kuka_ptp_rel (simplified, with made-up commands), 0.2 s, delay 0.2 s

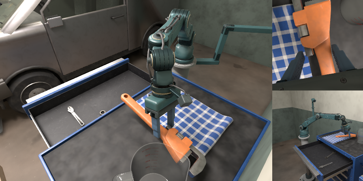R joints 23 54 43 -29 68 -40, 644 -193 180, 26 9 -96, 70 -70 13, 59. Camera 964 -264 603, -76 -3 -65, -4 100 -1

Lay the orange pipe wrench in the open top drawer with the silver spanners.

PTP_REL {A1 2.31, A2 -3.69, A3 7.06, A4 1.55, A5 -3.30, A6 -2.55}
GRIP(49.7)
